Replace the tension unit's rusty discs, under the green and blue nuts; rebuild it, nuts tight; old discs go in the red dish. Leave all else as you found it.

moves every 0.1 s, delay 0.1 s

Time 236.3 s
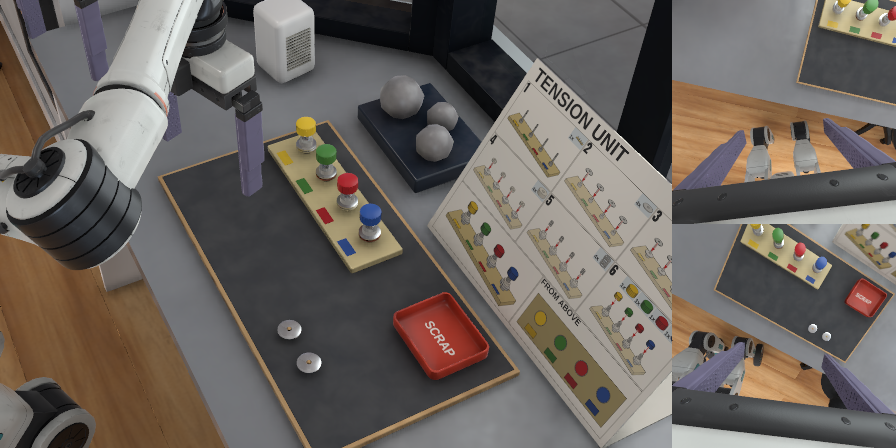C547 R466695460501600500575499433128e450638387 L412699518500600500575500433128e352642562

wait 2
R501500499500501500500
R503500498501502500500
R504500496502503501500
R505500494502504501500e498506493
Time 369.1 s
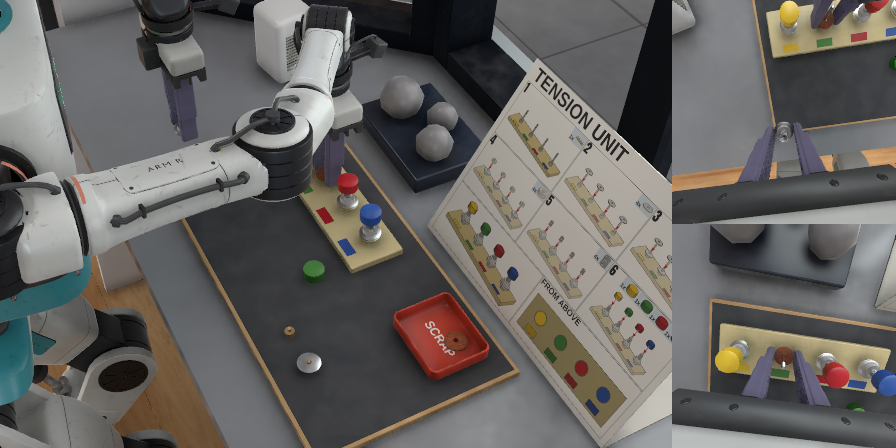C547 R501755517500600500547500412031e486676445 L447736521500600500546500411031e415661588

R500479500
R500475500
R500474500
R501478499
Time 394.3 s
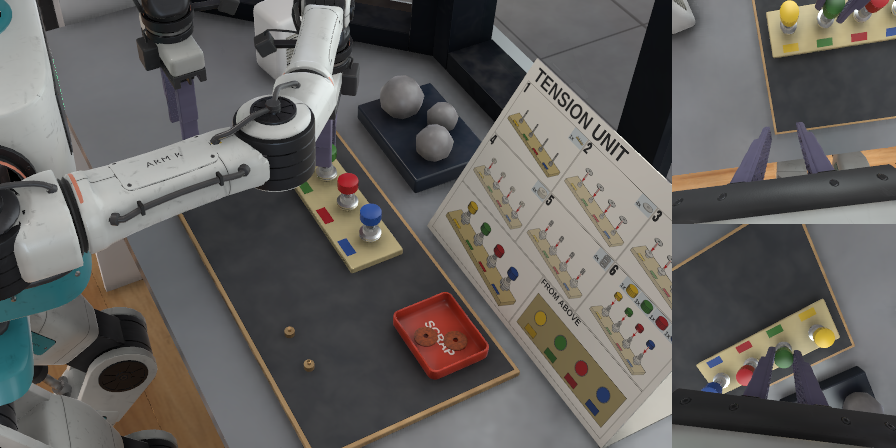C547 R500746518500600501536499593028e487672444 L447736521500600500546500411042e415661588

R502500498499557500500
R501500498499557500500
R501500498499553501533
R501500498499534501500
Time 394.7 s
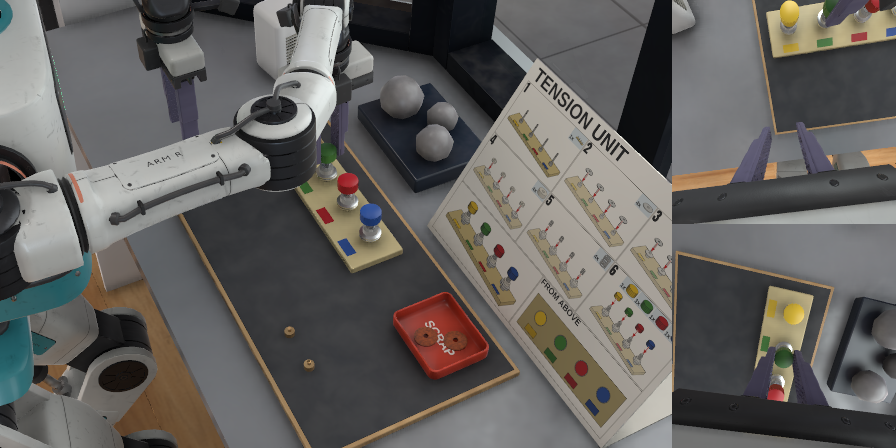C547 R500746518501600501595499532028e487672443 L447736521500600500546500411042e415661588

R500500497499509500500
R500500497499478500500
R500500499499454500500
R500501500500444500500
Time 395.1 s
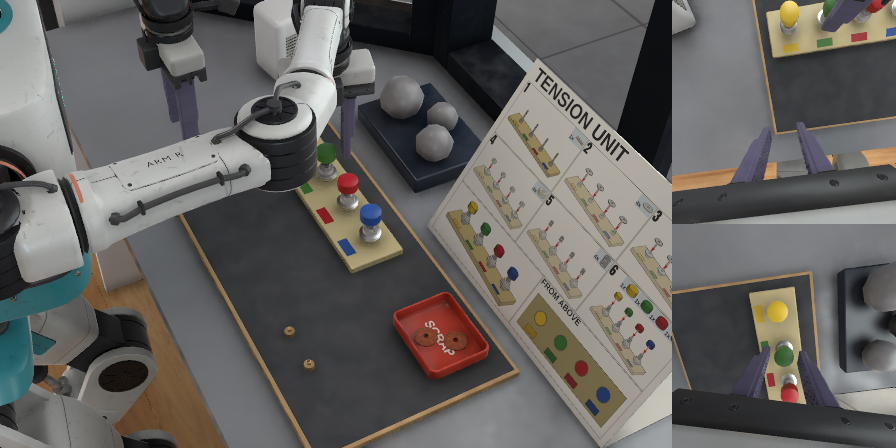C547 R501746517501600500593499537062e487672444 L447736521500600500546500411042e415661588

R499501500500443500500
R500500500500443500500
R500500500500442500500
R500500500500443500500
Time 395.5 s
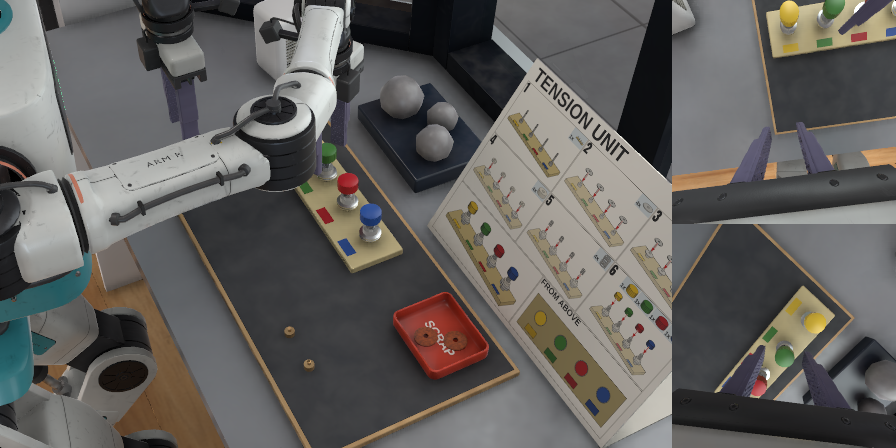C547 R501746517500600500531500595061e487672444 L447736521500600500546500411042e415661588

R500500500501443500500
R500500500501443500500
R500500500501443499500
R500500501501443499500
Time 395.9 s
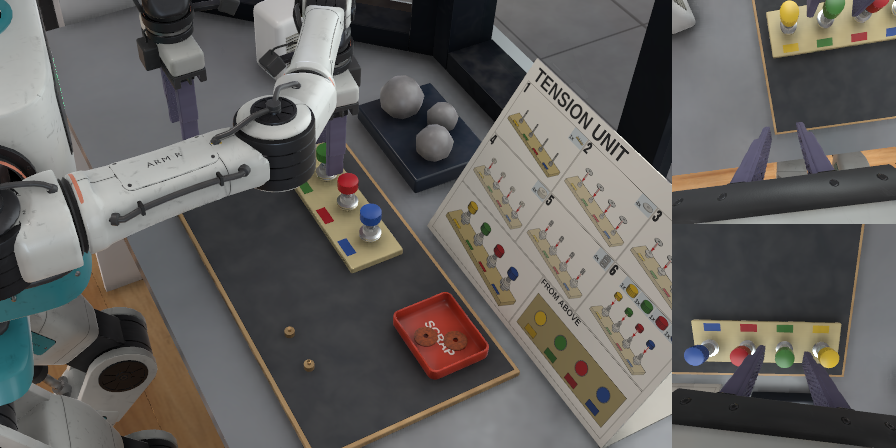C547 R500746517500600500446500584061e487672444 L447736521500600500546500411042e415661588

R501499500500443500500
R500499500500443500500
R500500500500443500500
R501500500500443500500
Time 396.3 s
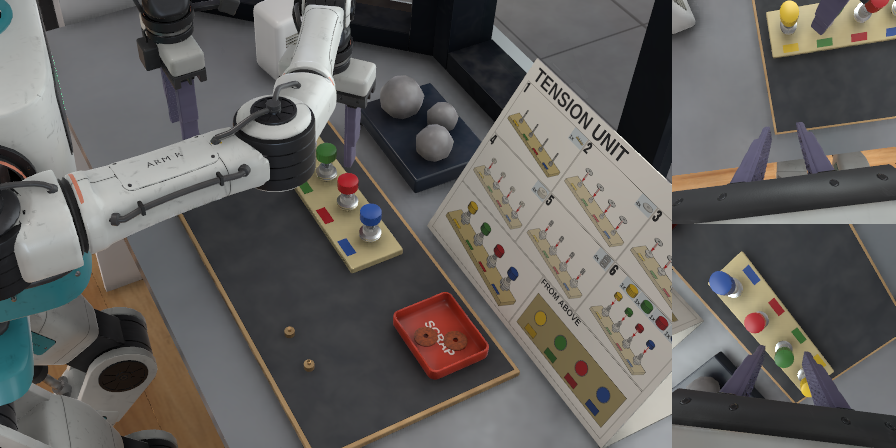C547 R500746517500600500401500512061e487672444 L447736521500600500546500411042e415661588

R500500500501443500500
R500500500501443500500
R500500500500443500464
R499500500500442500500
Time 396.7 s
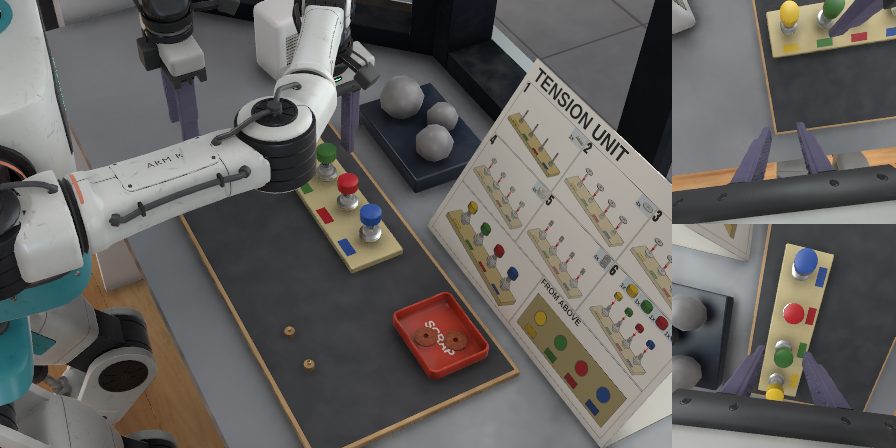C547 R501746517500600500428500431061e487672444 L447736521500600500546500411042e415661588

R500500500500446500500
R501500500500468500500
R500500500500490500500
hold
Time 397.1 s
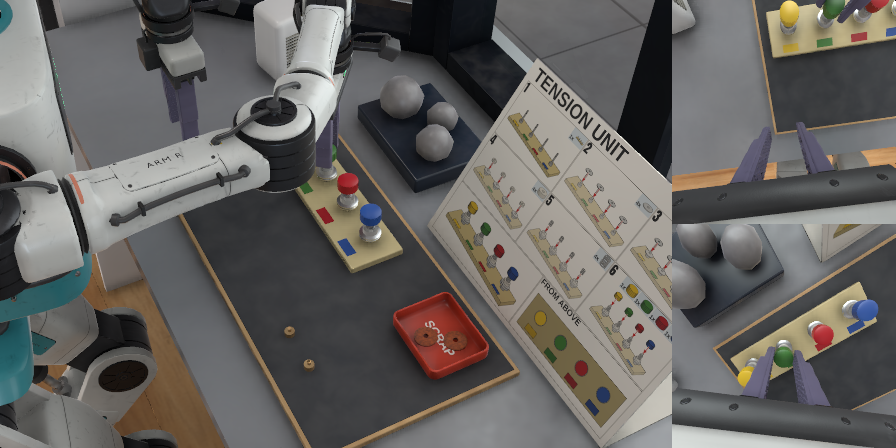C547 R501746517500600500482500402029e487672444 L447736521500600500546500411042e415661588

R499500499500500500500
R499500499500500500495
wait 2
R499500499500525500500
R499501499499549500500
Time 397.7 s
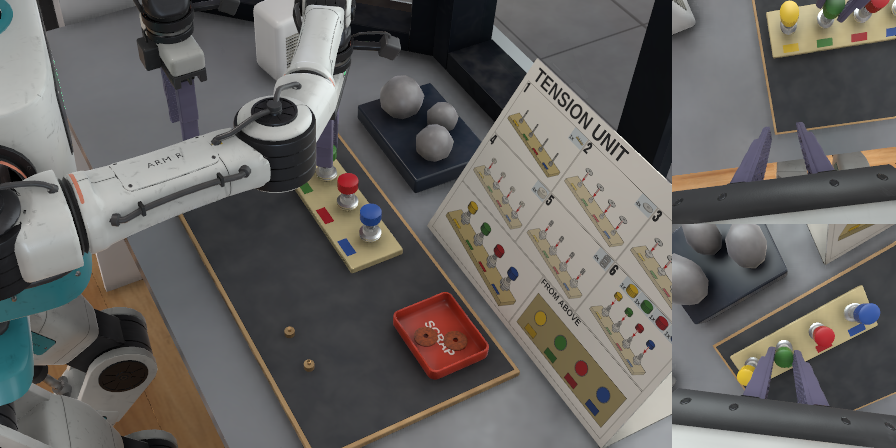C547 R501746517500600500477500403029e487672444 L447736521500600500546500411042e415661588

R499501499499557500500
R499500499500557501500
R499500500500557501500
R500500500499557501500
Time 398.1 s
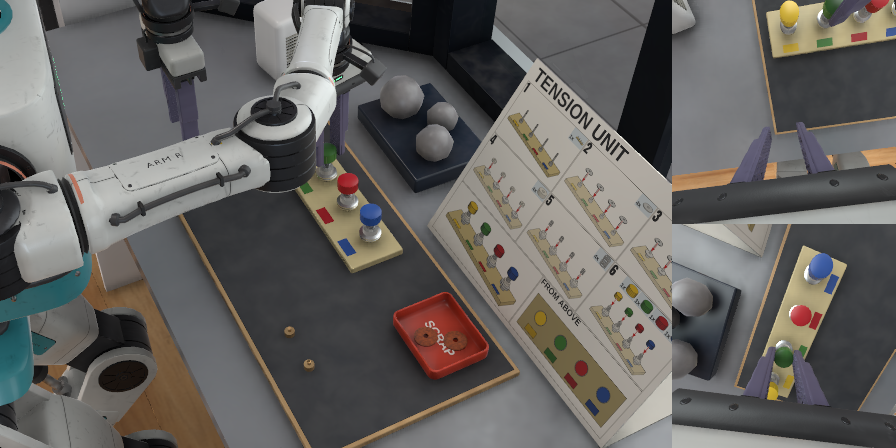C547 R501746517501600500411501454029e487672443 L447736521500600500546500411042e415661588

R500500500499557501500
R500500500500557500500
R500500500500557500500
R500500500500557500500
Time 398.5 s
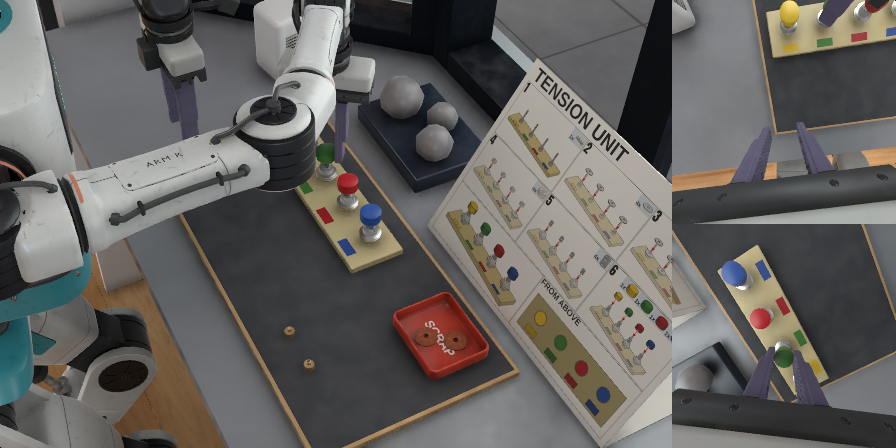C547 R500746517501600500408501539029e487672444 L447736521500600500546500411042e415661588

R501500500500557500500
R501500500500557501500
R501500500500558501500
R501500499499558500500
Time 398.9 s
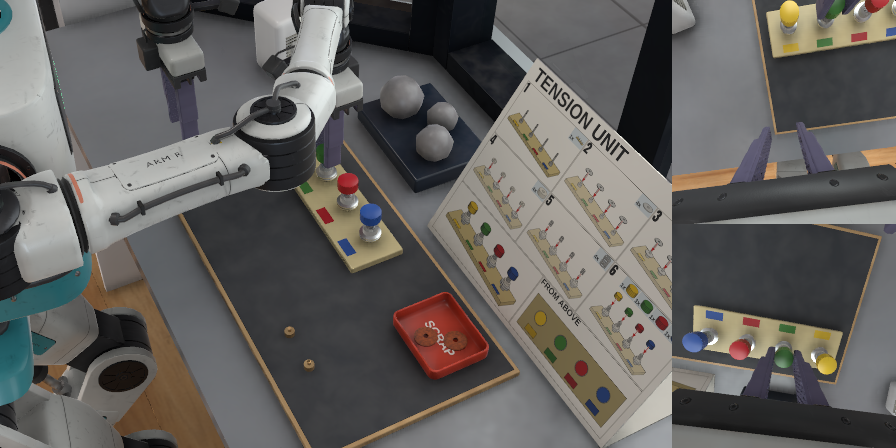C547 R500746517500600500471500596029e487672444 L447736521500600500546500411042e415661588

R501501499499557500500
R501501499499557500500
R501500499499557500500
R501500499499557500500
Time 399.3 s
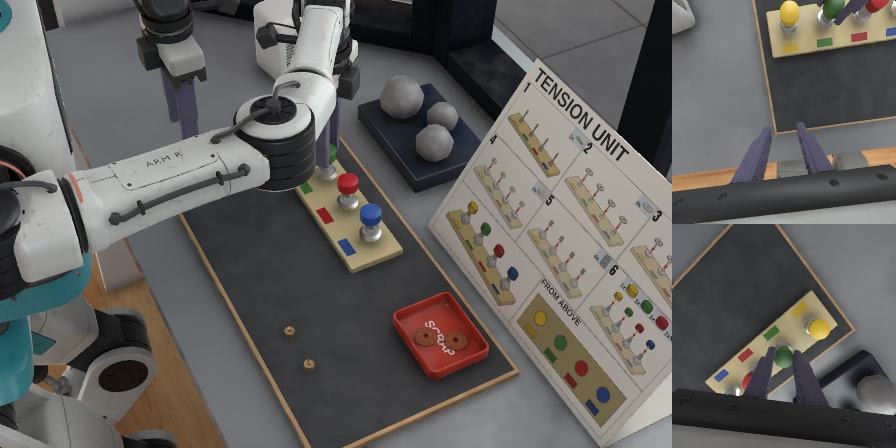C547 R500746518500600501556499583029e487672444 L447736521500600500546500411042e415661588

R501500498499557501500
R501500498499553501533
R500500498499534501500
R500500498499509500500
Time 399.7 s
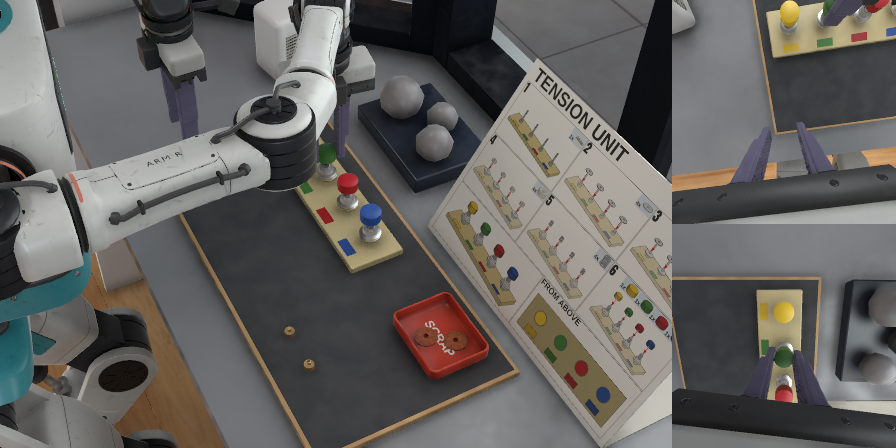C547 R501746518501600501598499517029e487672444 L447736521500600500546500411042e415661588

R500500498499478500500
R500500499500454501500
R499501500500444501500
R499501500500443500500
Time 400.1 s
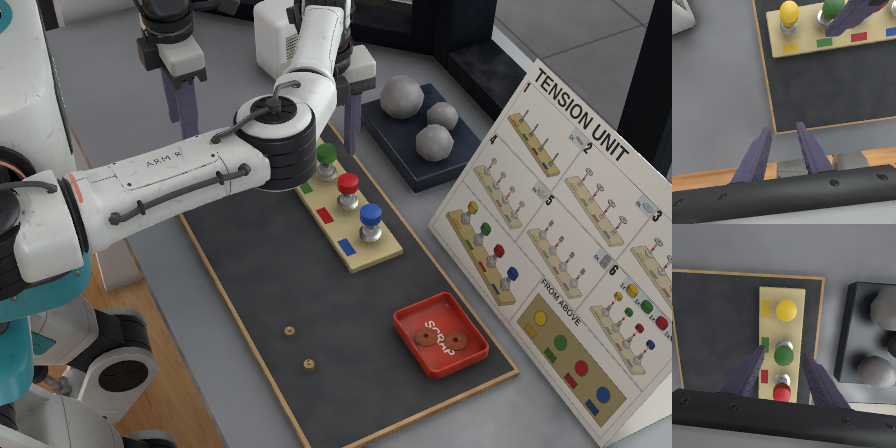C547 R501746517500600500583500556062e487672444 L447736521500600500546500411042e415661588

R499500501500443499500
R500500500501443499500
R500500500501443500500
R501500500500443500500
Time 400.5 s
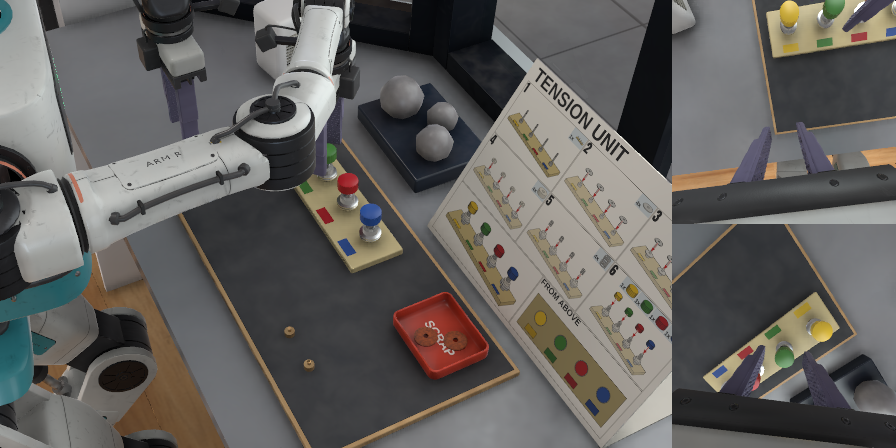C547 R500746517501600500520500598062e487672444 L447736521500600500546500411042e415661588

R500500500500442500500
R500500500501442500500
R500500500501443500500
R500500500500443499500
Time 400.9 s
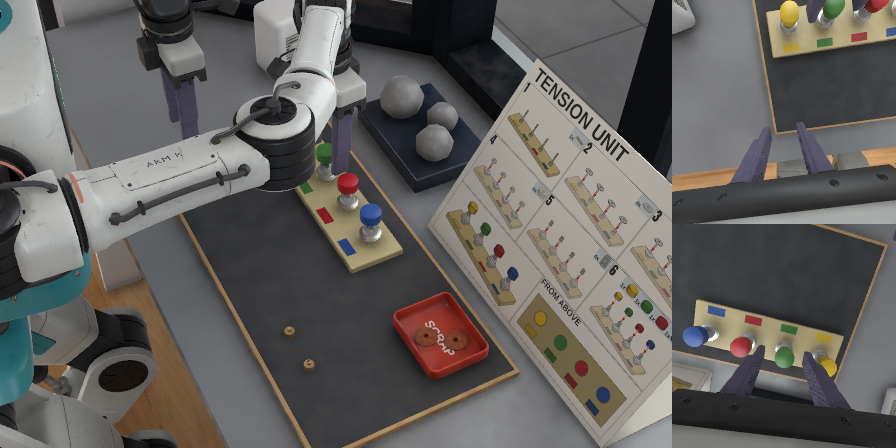C547 R501746517500600500428500570062e487672444 L447736521500600500546500411042e415661588

R500500501500443499500
R500499501501443500500
R500500500501443500500
R500500499500443500500
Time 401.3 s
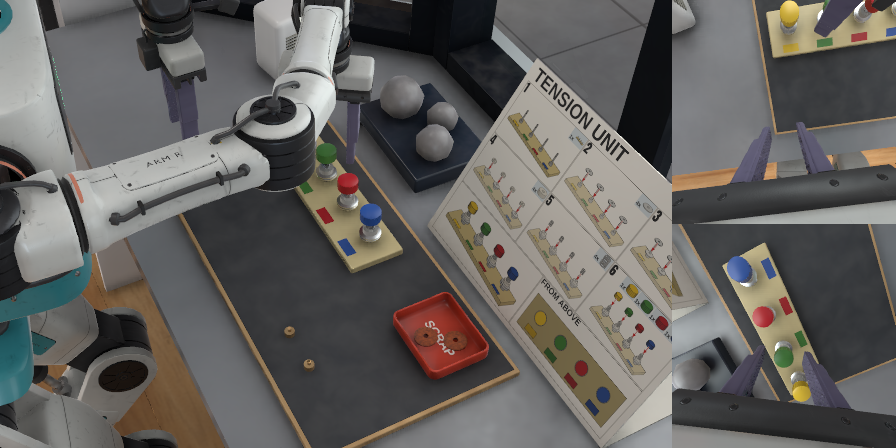C547 R501746517500600500401501489062e487672443 L447736521500600500546500411042e415661588

R500500500500443500500
R500500501500443500463
R500500500500443500500
R500500500500447500500
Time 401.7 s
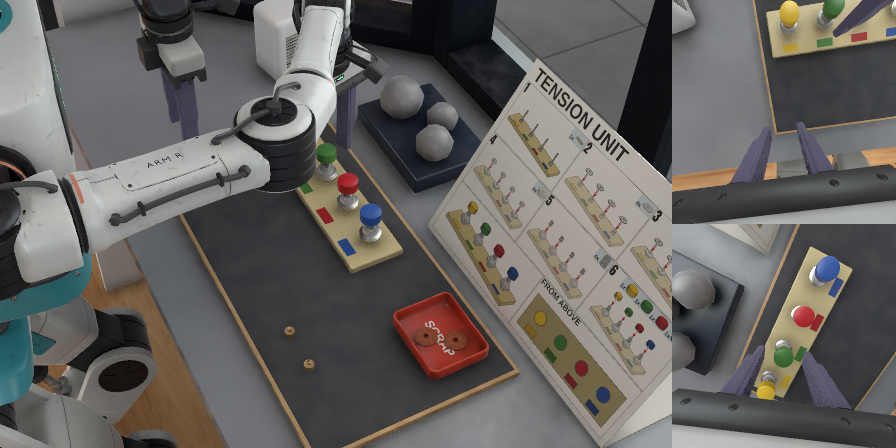C547 R500746517500600500445500416062e487672444 L447736521500600500546500411042e415661588

R500500500500467500500
hold
R500500499500499500500
hold
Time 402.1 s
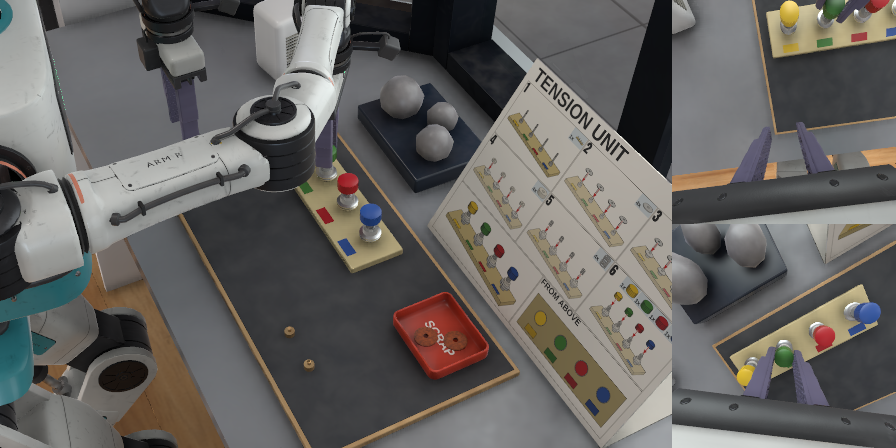C547 R501746517500600500482500402029e487672444 L447736521500600500546500411042e415661588

hold
hold
R500500499500525500500
R500500499500549500500
R500500499499557500500
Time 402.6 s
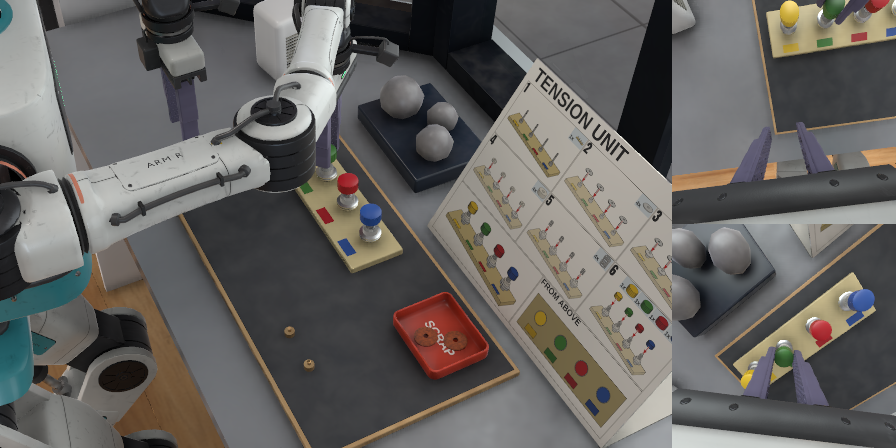C547 R501746517501600500449500414029e487672444 L447736521500600500546500411042e415661588

R500500499499558500500
R500500499500557501500
R500500499500557501500
R500500499499557501500
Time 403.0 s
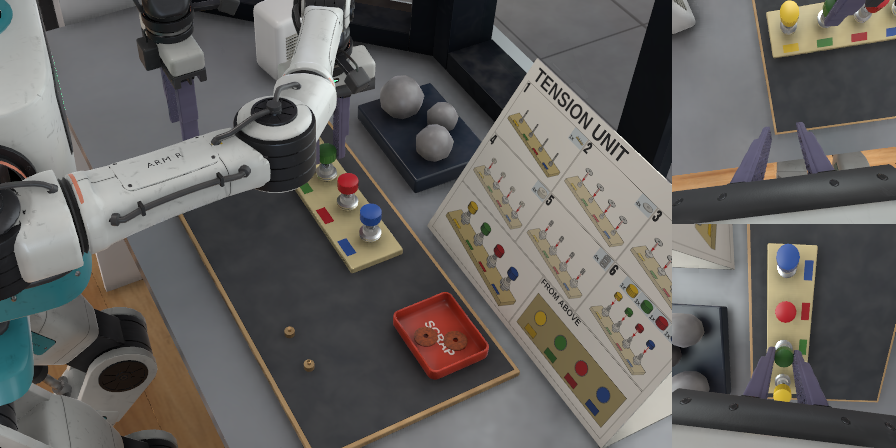C547 R501746517501600501401501485029e487672443 L447736521500600500546500411042e415661588

R500500499499557501500
R500500499499557500500
R500500499499557500500
R500500499500557500500
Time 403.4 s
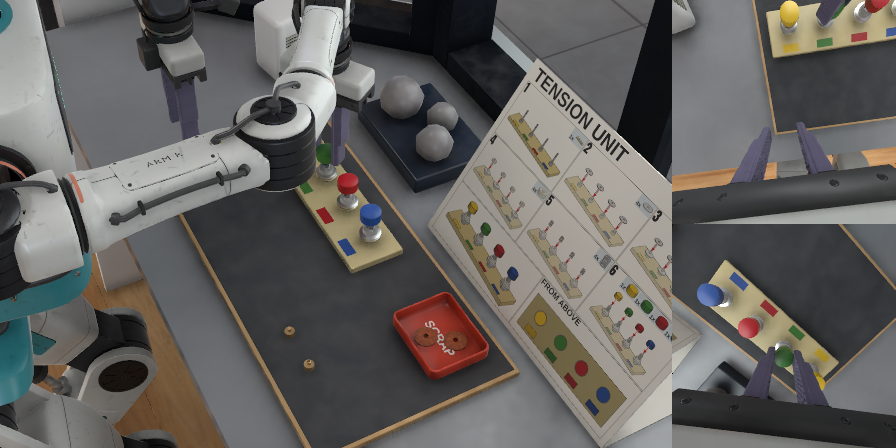C547 R501746517501600500426500567029e487672444 L447736521500600500546500411042e415661588

R500500499500557500500
R500500499499557501500
R500500499499557501500
R500500499499557500500
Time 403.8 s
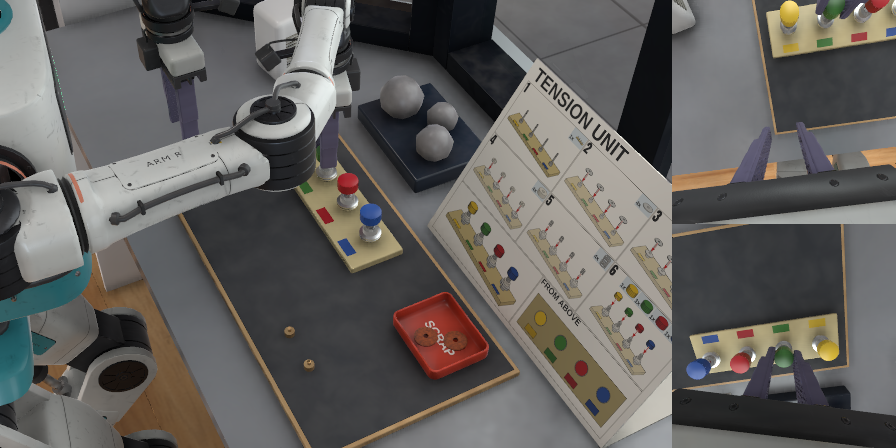C547 R500746517500600500504500600029e487672444 L447736521500600500546500411042e415661588

R500500499499557500500
R500500499499557500500
R500500499499557500500
R500500499499557501500
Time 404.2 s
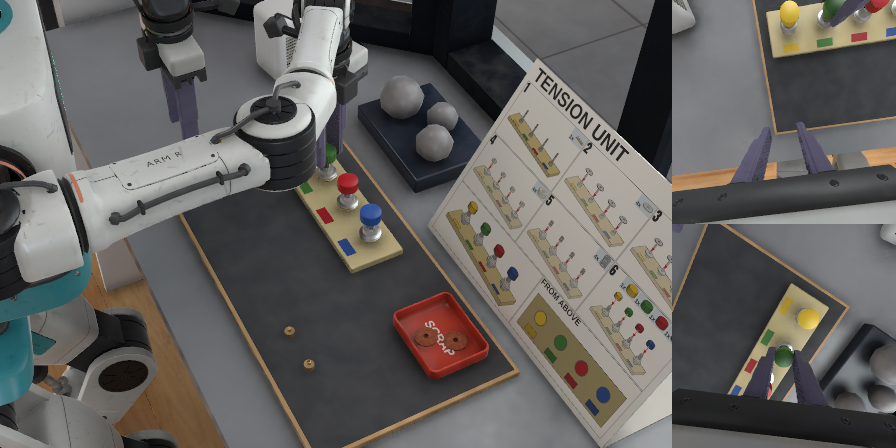C547 R501746517501600500580499561029e487672444 L447736521500600500546500411042e415661588

R500500499499554501533
R500500499499534501500
R500500499499509500500
R500500499500478500500
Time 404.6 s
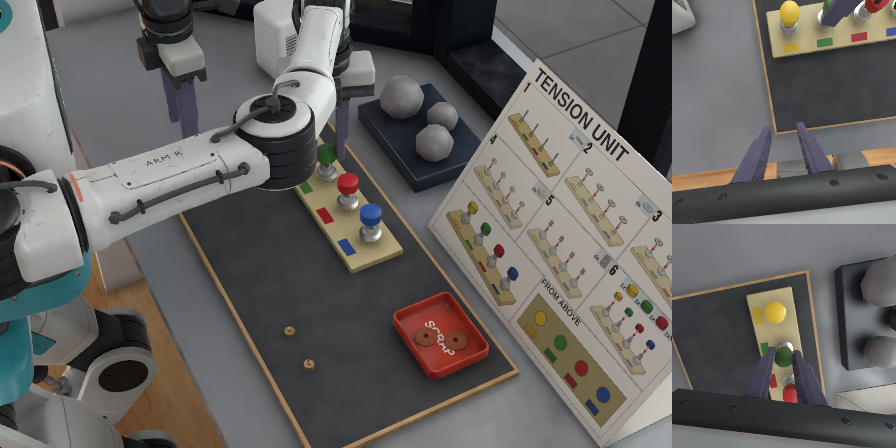C547 R501746517501600500599499514029e487672444 L447736521500600500546500411042e415661588

R500500499500453500500
R499500500500444500500
R499500501500443500500
R500500500500443500500
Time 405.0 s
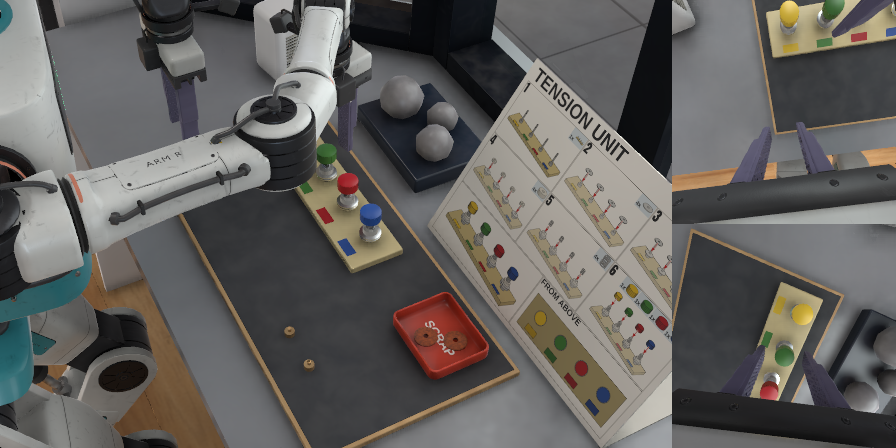C547 R501746517501600500560500580062e487672444 L447736521500600500546500411042e415661588

R500500500500443500500
R500500500500443500500
R500500500501443500500
R500500500501443500500
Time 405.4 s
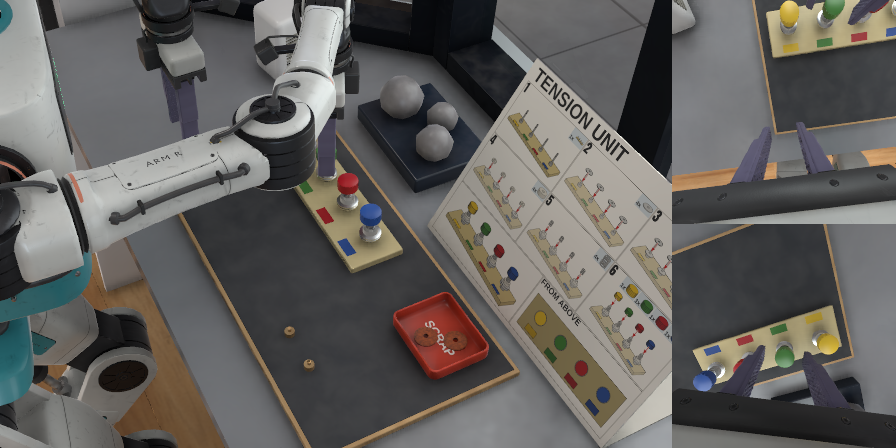C547 R500746517500600500476500597062e487672444 L447736521500600500546500411042e415661588

R500500500500443500500
R500500501500442500500
R500500501501442500500
R500500500501443500500
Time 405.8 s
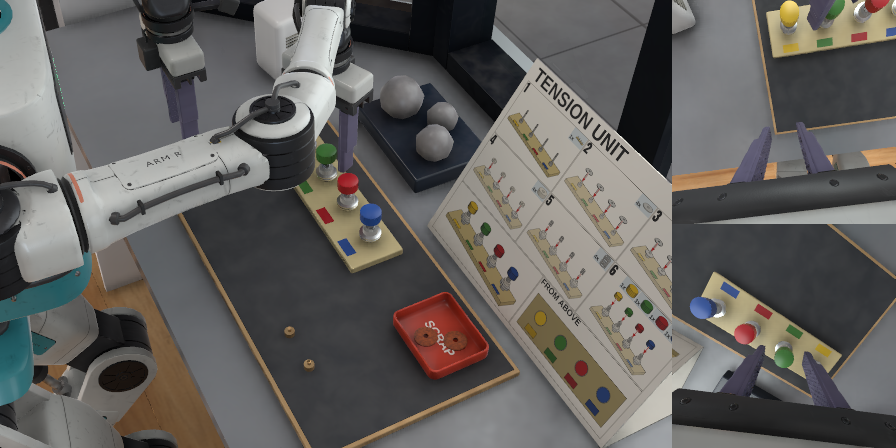C547 R500746517500600500410500543062e487672444 L447736521500600500546500411042e415661588

R501500500501443500500
R500500500500443500500
R500500500500443499500
R500500500501443500500
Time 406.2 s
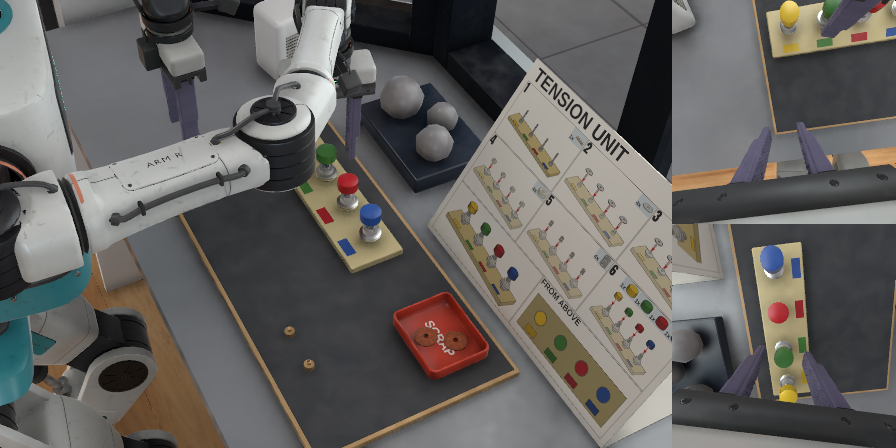C547 R500746517501600500410500457062e487672444 L447736521500600500546500411042e415661588

R501500500501443500464
R500500500500443500500
R500500500500447500500
R500500500500468500500
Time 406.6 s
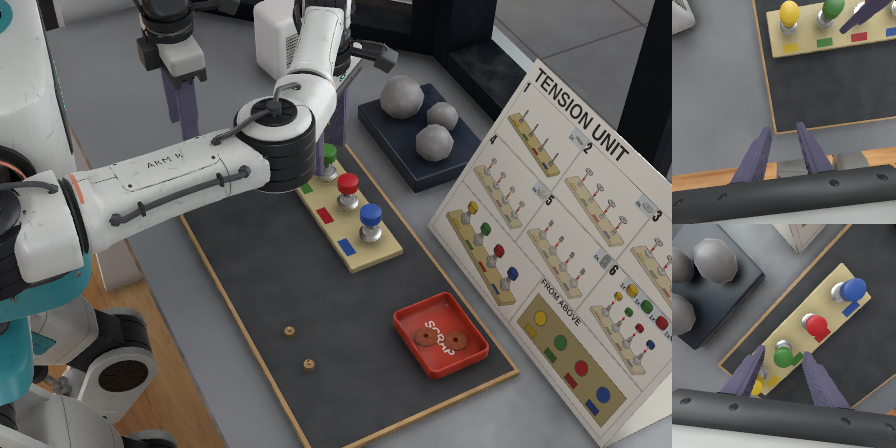C547 R501746517500600500473500404045e487673444 L447736521500600500546500411042e415661588

R500500500500489500500
hold
hold
R500500499500501500496
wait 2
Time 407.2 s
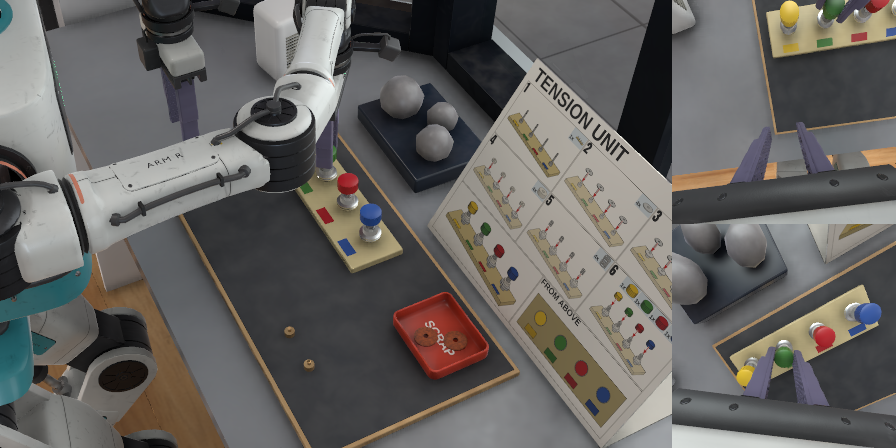C547 R501746517500600500482500402029e487673444 L447736521500600500546500411042e415661588

R500500499500524500500
R500500499499549500500
R500500499499557500500
R500500499499557500500
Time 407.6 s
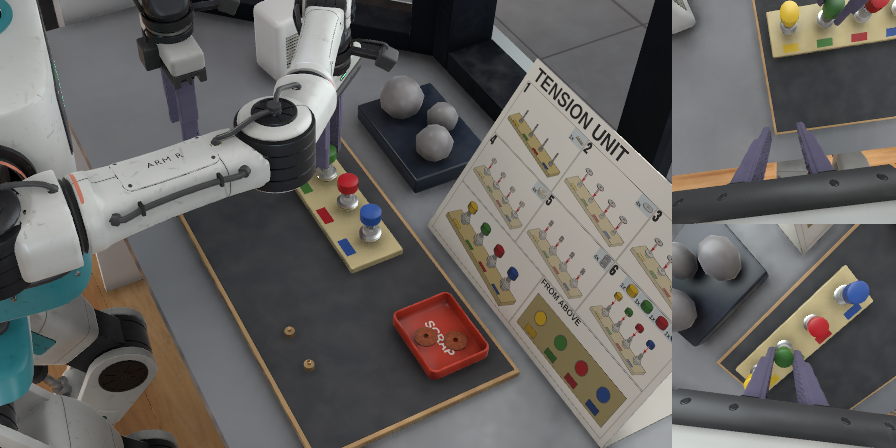C547 R501746517500600500439500421029e487672444 L447736521500600500546500411042e415661588

R500500499500557500500
R500500499500557500500
R500500500499557501500
R500500500499557501500
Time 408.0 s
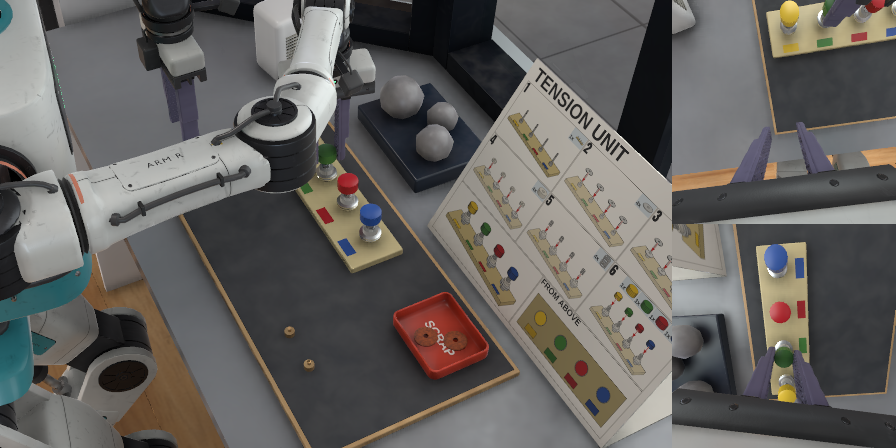C547 R501746517501600500400501496029e487672444 L447736521500600500546500411042e415661588

R500500500500557500500
R500500500500557500500
R500500500500557500500
R501500499500557500500
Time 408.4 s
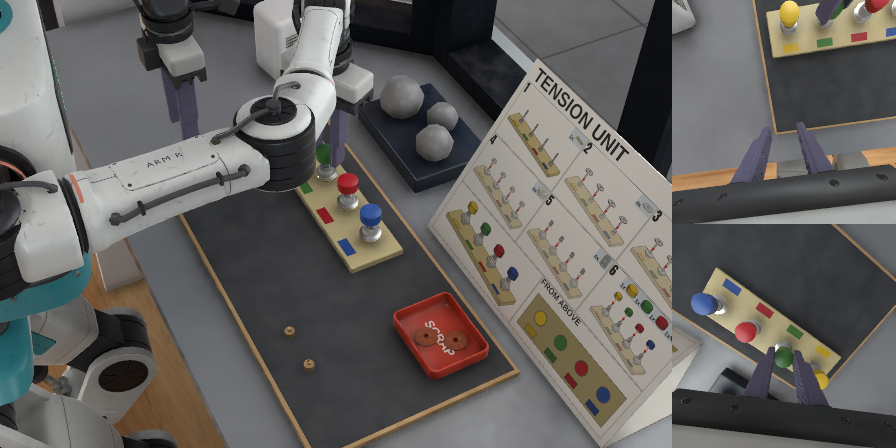C547 R500746517500600500433500575029e487672444 L447736521500600500546500411042e415661588

R501500499500557500500
R501500499499557500500
R501500499499557501500
R501500499499558501500
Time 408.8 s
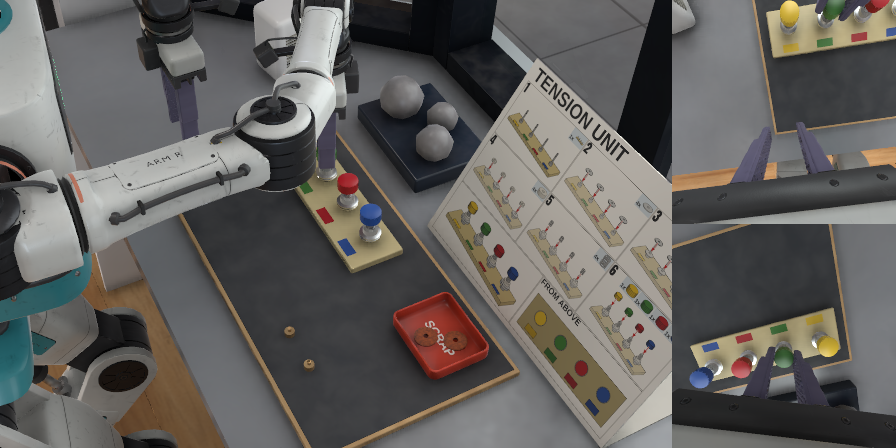C547 R500746517500600500515500599029e487672444 L447736521500600500546500411042e415661588

R501500499499558500500
R501500499499557500500
R501500499499557500500
R500500499499553500533
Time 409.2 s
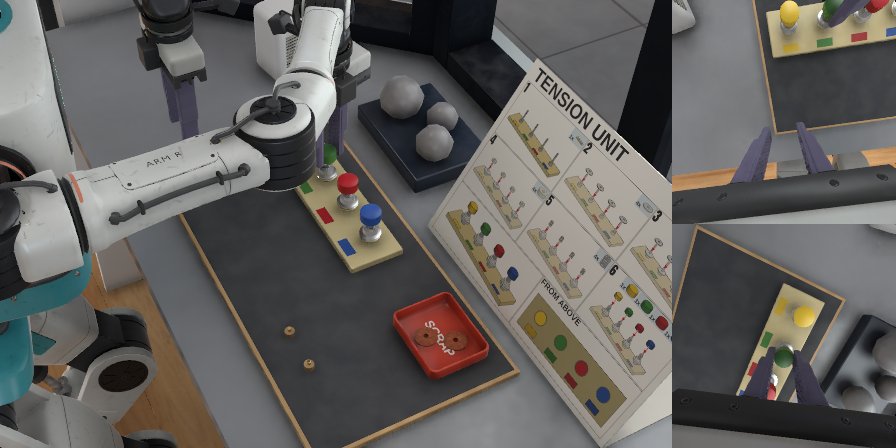C547 R500746517500600501586499551029e487672444 L447736521500600500546500411042e415661588

R500500499499534500500
R500500499499509501500
R500500499500478500500
R499500500500454500500
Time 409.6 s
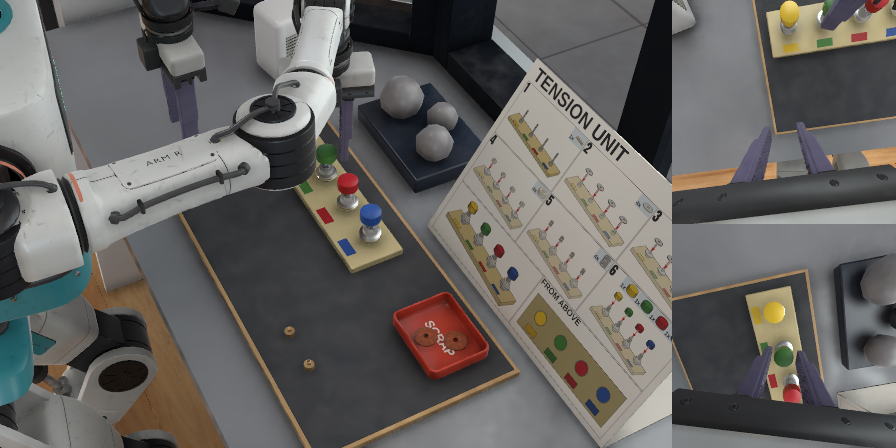C547 R501746517500600500598500519060e487672444 L447736521500600500546500411042e415661588

R500500500500444500500
R499500500500442500500
R500500500500443500500
R500500500501443500500
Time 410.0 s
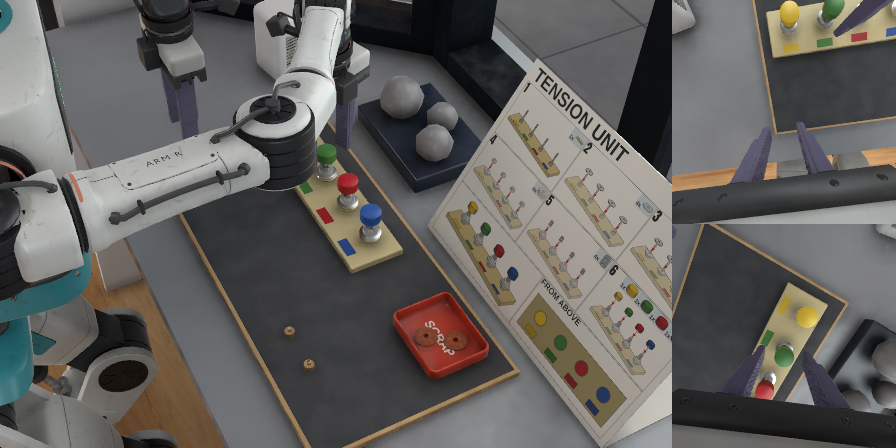C547 R500746517500600500550500586062e487672444 L447736521500600500546500411042e415661588

R500500500501443500500
R500500500500443499500
R500500500500443499500
R500500500501443500500
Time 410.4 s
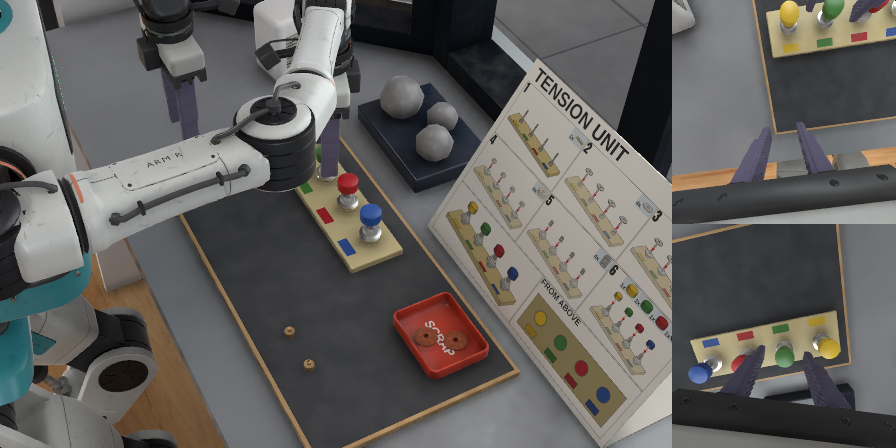C547 R500746517501600500466501594062e487672444 L447736521500600500546500411042e415661588

R501500500501443500500
R500500500500443500500
R500500500500443500500
R500500500500443500500
